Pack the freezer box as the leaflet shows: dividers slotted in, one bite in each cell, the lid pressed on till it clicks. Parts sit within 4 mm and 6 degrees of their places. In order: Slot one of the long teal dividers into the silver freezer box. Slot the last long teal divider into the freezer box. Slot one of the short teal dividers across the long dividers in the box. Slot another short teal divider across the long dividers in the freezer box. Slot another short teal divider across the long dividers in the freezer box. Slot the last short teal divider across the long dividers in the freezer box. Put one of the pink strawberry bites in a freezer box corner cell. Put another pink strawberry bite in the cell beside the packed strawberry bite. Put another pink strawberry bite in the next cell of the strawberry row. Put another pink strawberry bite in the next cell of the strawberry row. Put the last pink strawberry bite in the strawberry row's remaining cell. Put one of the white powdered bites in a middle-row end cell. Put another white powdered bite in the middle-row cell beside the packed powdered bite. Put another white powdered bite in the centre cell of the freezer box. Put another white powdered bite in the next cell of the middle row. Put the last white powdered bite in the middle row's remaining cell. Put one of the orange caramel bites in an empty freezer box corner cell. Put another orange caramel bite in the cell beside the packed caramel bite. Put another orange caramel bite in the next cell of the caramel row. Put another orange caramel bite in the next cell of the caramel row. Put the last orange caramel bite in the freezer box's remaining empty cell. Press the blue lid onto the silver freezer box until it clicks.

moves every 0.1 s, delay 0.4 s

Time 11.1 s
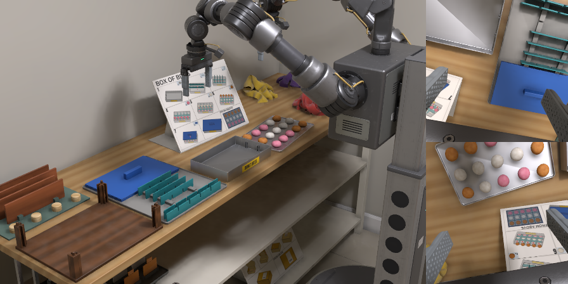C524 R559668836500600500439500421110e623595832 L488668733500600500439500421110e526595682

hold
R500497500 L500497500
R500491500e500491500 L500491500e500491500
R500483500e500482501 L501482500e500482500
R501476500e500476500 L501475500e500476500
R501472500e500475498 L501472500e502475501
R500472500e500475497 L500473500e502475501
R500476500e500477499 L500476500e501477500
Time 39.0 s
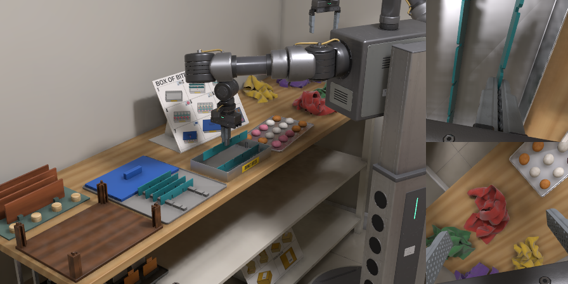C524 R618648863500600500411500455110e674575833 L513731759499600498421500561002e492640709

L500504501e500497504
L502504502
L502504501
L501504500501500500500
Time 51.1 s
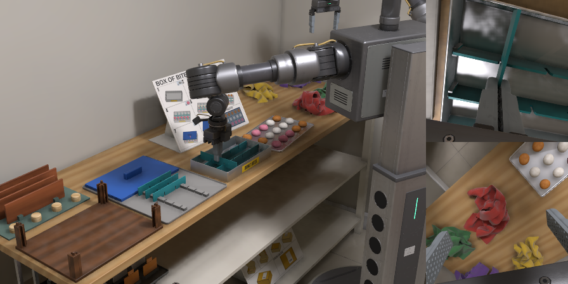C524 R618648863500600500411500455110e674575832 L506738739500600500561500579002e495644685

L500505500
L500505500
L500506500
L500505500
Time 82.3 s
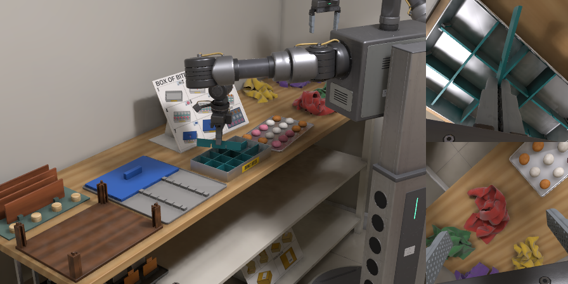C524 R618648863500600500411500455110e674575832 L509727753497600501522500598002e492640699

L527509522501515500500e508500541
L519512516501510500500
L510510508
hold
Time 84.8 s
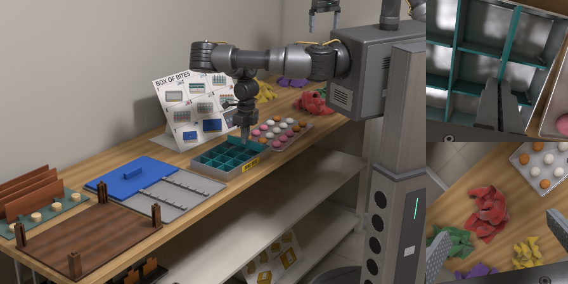C524 R618648863500600500411500455110e674575832 L532735772499600501561500579002e495639733

L500505500
L500505500
L501505500
L501505500
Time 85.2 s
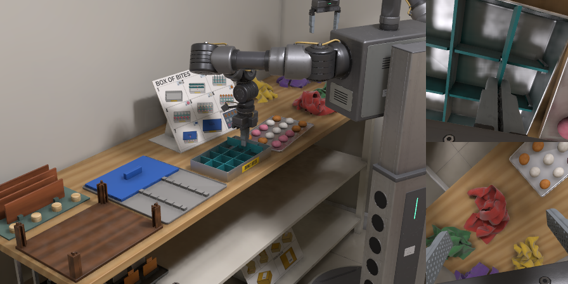C524 R618648863500600500411500455110e674575832 L532738772500600500561500579002e495640733

L500505500
L500505500
L500505500
L500504500
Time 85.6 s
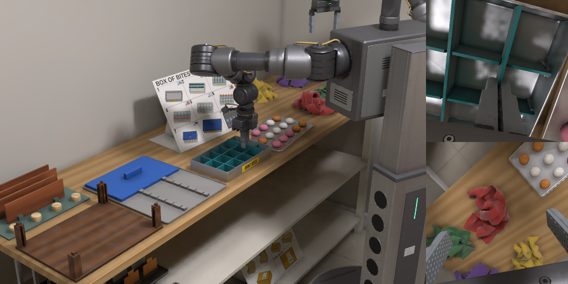C524 R618648863500600500411500455110e674575832 L532740772500600500561500579002e495642734

hold
hold
R500500500500500500460 L500485500500500500540
R502501499500500500460 L502471501500498500540
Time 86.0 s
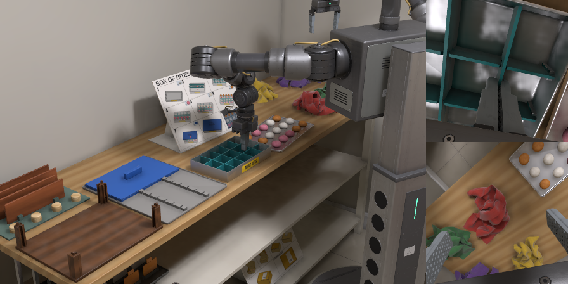C524 R618648863500600500411500455110e674575832 L532742772500600501561500579002e495643734

R515505496500500500460 L511471506500491500540
R531510493500499500500 L520482510499484501540e506487524
R544515490500492500460 L527491514499481501530e511493534
R550519488500485500460 L530496516500481500500e513497535
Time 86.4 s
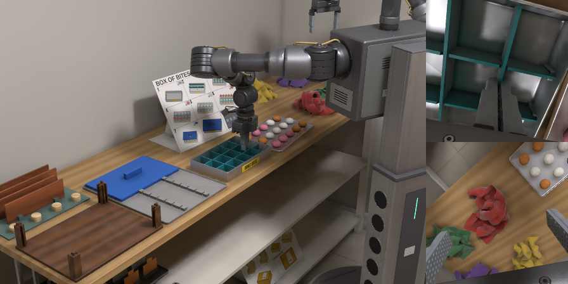C524 R618648863500600500411500455110e674575832 L532741772500600500561500579002e495642734

R552520483500481500460 L531499516500480500500e514501534
R550519479499481500467 L529500515500480500500
R549520476499480500500 L529501514500480500500
R547520476500480500500 L529502515500481500500
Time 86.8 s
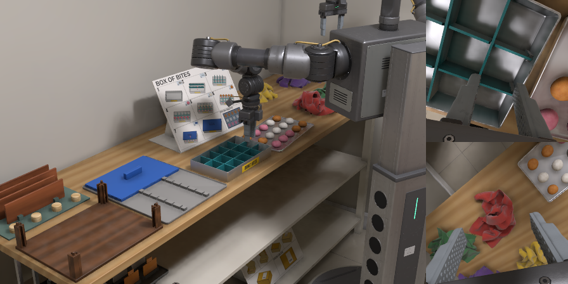C524 R628652861501600500412501452068e686575836 L539732776499600500545500589046e497637741

R546521474500481500500e545508499 L529503515500481500500
R544521472499481500500e542509497 L528505515500481499500
R540519472499482499500 L524510513500484499500
R532515476500485499500 L518514509500489500500
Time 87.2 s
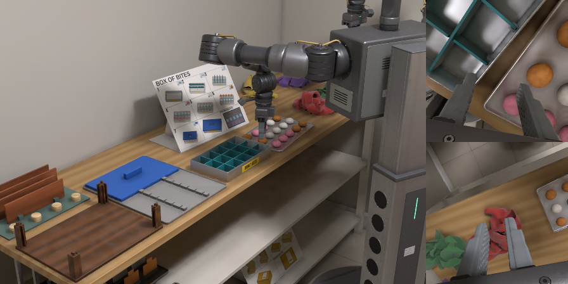C524 R649661853500600500429500429020e710577840 L551732782499600500518500598047e504638755

R519509485500491500500 L510510505
hold
R500500499
hold
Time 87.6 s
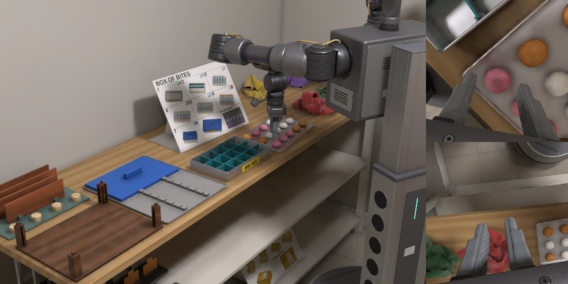C524 R668669842500600500451500413020e728581839 L562734788500600499492501600047e512641767

hold
L500500500
L500501500
L500508499
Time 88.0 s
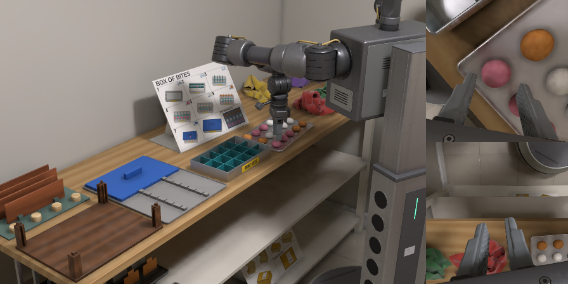C524 R673671838499600500458500409020e733583839 L565737790500600499488501599047e514643770

L499514498
L499516498
L499513499
L500508499
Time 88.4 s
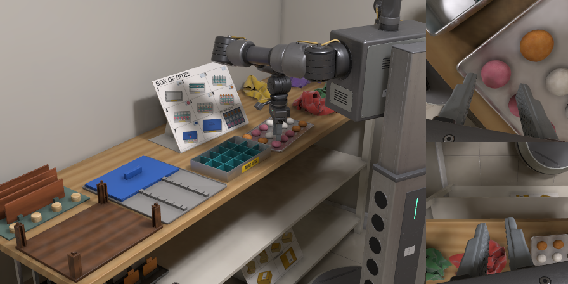C524 R673671838500600500458500409020e732583839 L565737790500600500488500599047e514643769

hold
hold
hold
L499500500501499500484
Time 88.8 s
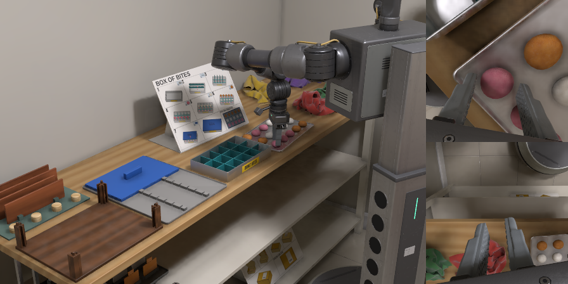C524 R672671838500600500458500409020e732583839 L565743789500600499488500599047e514648769

hold
L500500500500500500500
hold
hold
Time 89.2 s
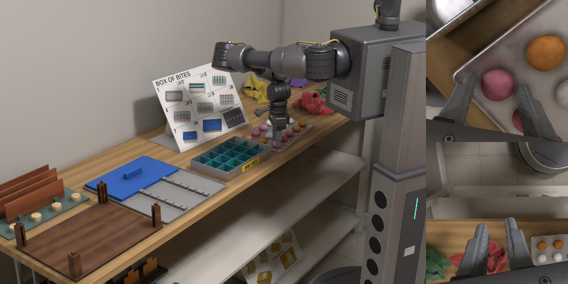C524 R673671838500600500458500409020e732583839 L565744789500600500488500599047e514649769

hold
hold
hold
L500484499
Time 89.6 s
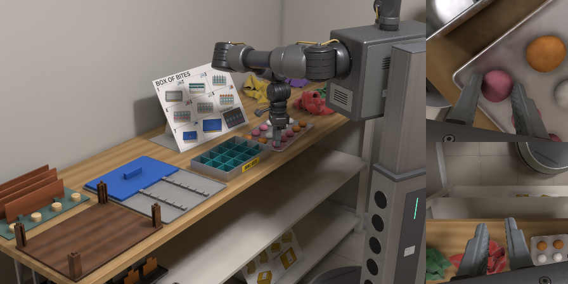C524 R673671838500600500458500409020e732583839 L565744789500600500487500599034e514649769

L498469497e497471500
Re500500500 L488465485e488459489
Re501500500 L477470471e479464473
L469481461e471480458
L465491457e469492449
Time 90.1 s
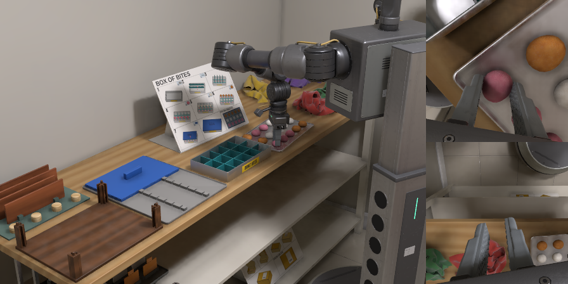C524 R672671838500600500458500409020e732583839 L565741789500600500488500599032e514647769

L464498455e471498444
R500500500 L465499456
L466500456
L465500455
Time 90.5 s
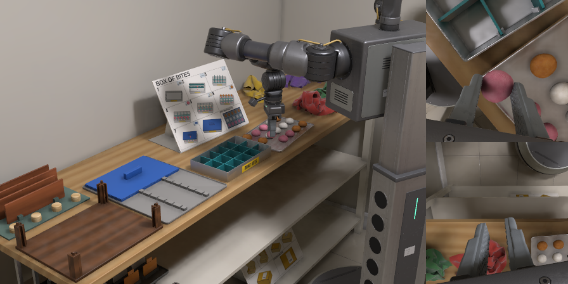C524 R673672838499600500458500409020e732583839 L557729779499600500487500599034e506634759

L464500454
L464500455
L464500456
L465501456
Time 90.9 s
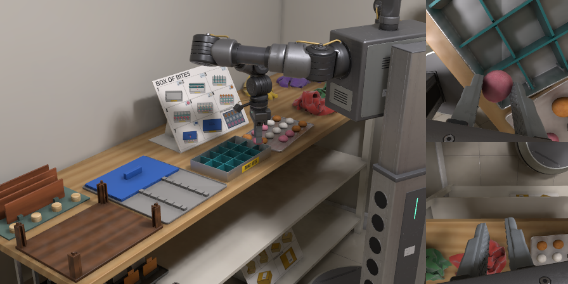C524 R673672838500600500458500409020e732583839 L542729761500600500487500599032e495634733

L466505457
L469509460
L476514471
L485517482
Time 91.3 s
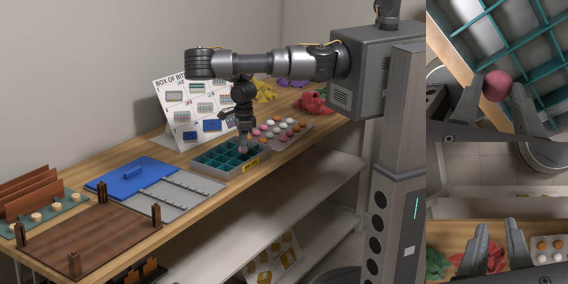C524 R672671838500600500458500409020e732583839 L527729742500600500488500599032e492636699

L493512492
hold
L500500501
hold
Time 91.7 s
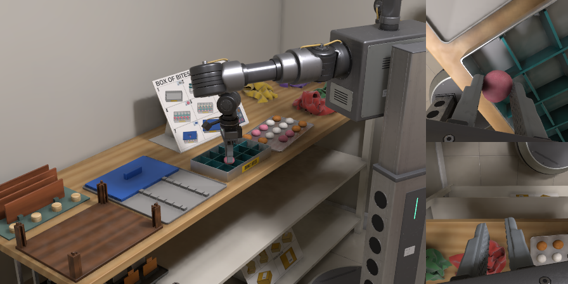C524 R673671838499600500458500409020e732583839 L515732726500600500487500599032e498639673

L500500500
L500501500
L501503501
L501505502
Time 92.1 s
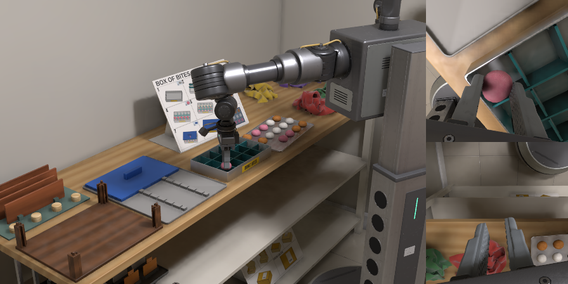C524 R673672838500600500458500409020e732583839 L513735724500600500488500599032e499640671

L501505501
L500505500
L500505500
L500506500
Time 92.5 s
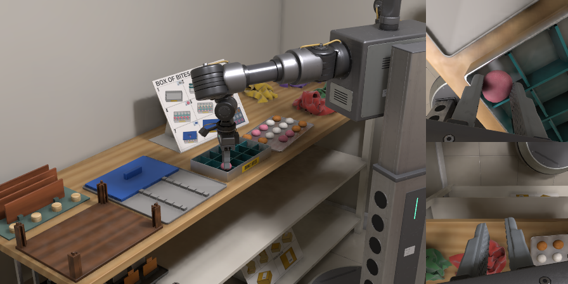C524 R673671838500600500458500409020e732583839 L513736724500600500487500599032e499640672

L500506500
L500505500
L499505500
L499505501
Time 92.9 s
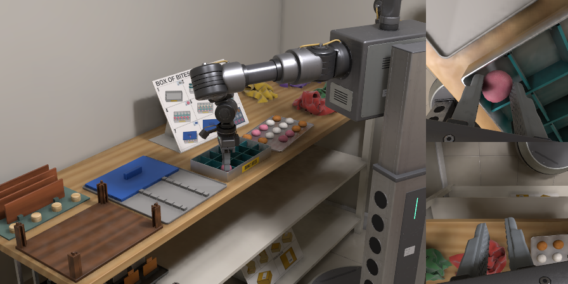C524 R673671838500600500458500409020e732583839 L513738724500600500487500599032e498640673

L499505501
L500505500
L500505500
L500504500
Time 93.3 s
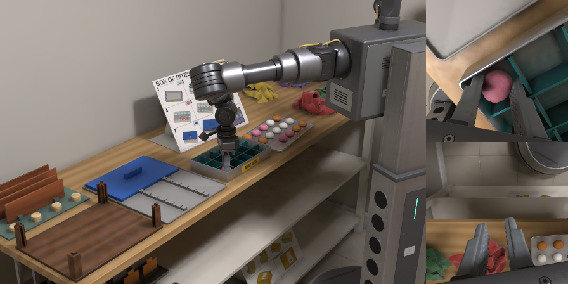C524 R673671838500600500458500409020e732583839 L513741724500600500487500599032e498641674

hold
hold
L501500500
hold
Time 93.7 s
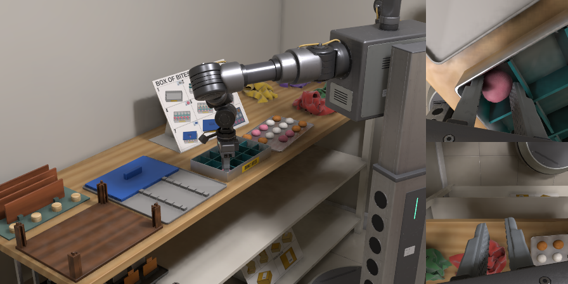C524 R673671838500600500458500409020e732583839 L513743725500600500487500599032e498641675

hold
hold
L500500500500500500505
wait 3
L500491500
L500476500
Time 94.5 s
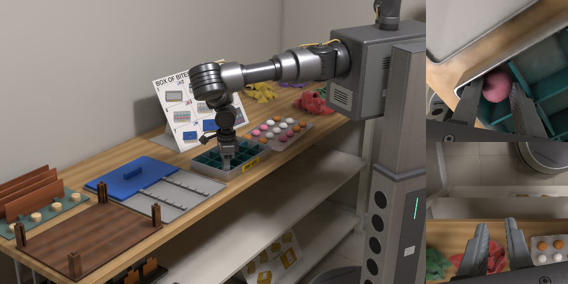C524 R673671838500600500458500409020e732583839 L513743725500600500487500599032e497641676

L504468511
L511473530
L516484546
L519494553
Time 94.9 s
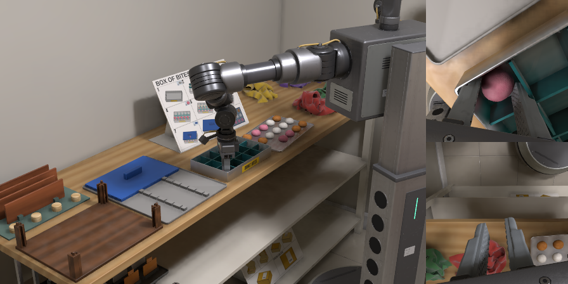C524 R673672838500600500458500409020e732583839 L513742724500600500487500599037e498641675

L520499555
L520500554
L521499554
L521499554
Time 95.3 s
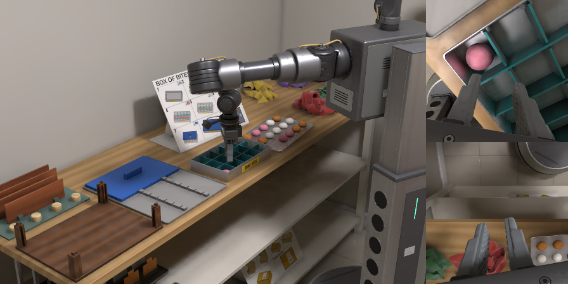C524 R673671837500600500458500409020e732583839 L516732735500600500487500599037e495639684

L520500555e509497563
L520500555e513496560
L519500555e517497557
L520500553
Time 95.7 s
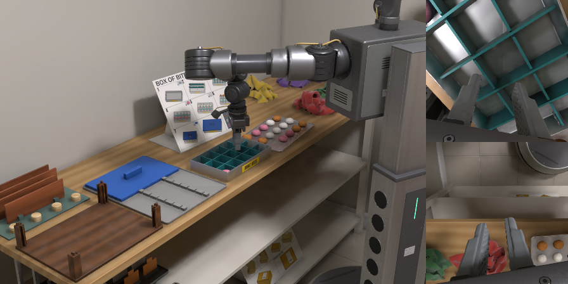C524 R673671838500600500458500409020e732583839 L525731757500600500487500599037e492638714

L520499553
L520499554
L519501554
L519504552
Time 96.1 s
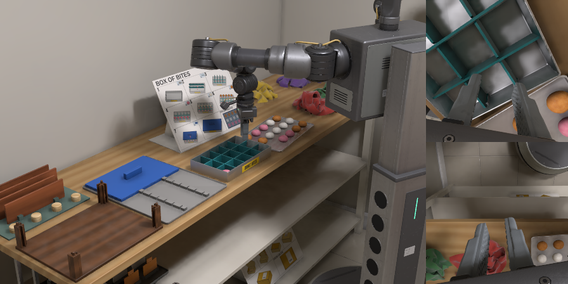C524 R673672838500600500458500409020e732583839 L533732780500600499487500599037e497637740

L517508544
L512513532
L506513518
L501507506
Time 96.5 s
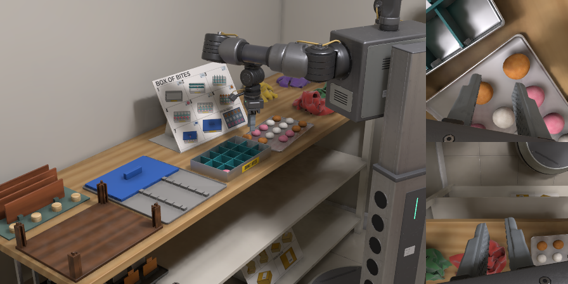C524 R673671838500600500458500409020e732583838 L541732803500600499487501599037e507638760

L500502501
hold
hold
L500507500500500500510
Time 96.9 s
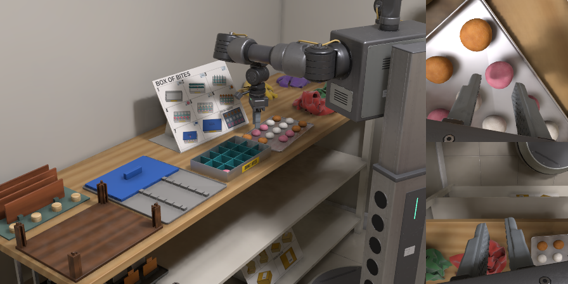C524 R673672838500600500458500409020e732583838 L546736817500600499487501599037e516641772

L500514499e502505502
L499517499
L499513500
L500507500
